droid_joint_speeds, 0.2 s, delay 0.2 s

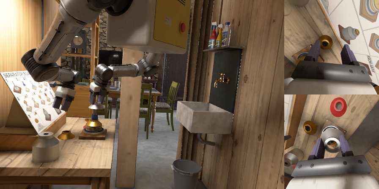R joints 46 37 -86 118 27 -87 -86, 402 -129 193, 35 -7 -93, -20 -98 0, 45. L joints 49 4 -77 68 38 -103 -29, 503 25 160, 1 38 -92, 100 -1 0, 61. Torso joints 582. Base. Camera -402 655 404, 54 -83 -14, -83 -55 7

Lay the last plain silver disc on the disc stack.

[-0.08, -0.06, -0.05, -0.20, -0.11, 0.15, 0.01, 0.63, 0.00, 0.01, 0.00, 0.02, 0.00, 0.00, 0.00, 0.35, 0.000, 0.000, 0.000, 0.00]
